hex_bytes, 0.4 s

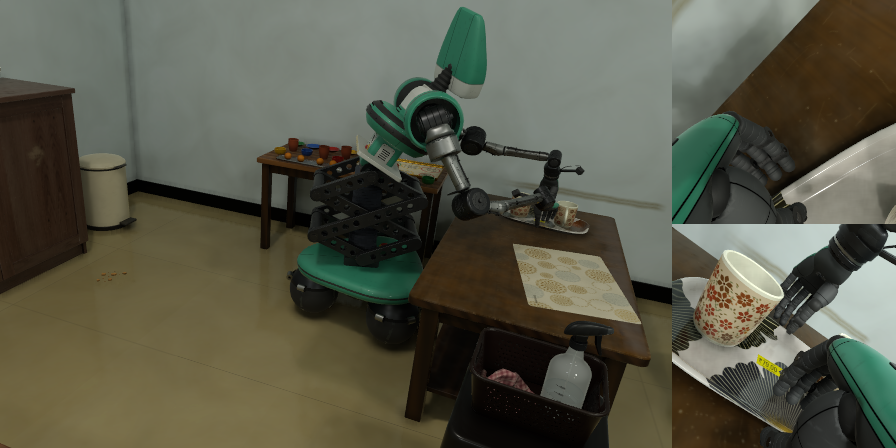R 849 685 1863, 17 94 30, 48 -35 81, 29, tips 15 24 124, 21 69 125, 4 69 125, -12 69 121, -27 71 109. L 949 688 2031, -17 94 -28, -48 -33 -81, 29, tips 15 -25 124, 21 -69 125, 4 -69 125, -13 -70 122, -27 -71 109. Base. Camera 1183, 3 38 93, 100 -8 0

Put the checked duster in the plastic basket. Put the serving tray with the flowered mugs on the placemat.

8017BB8B0800800800B188008008008008008008008008008008008008008008007FB7BA8B1800800800B30800800800800800800800800800800800800800800800800800800
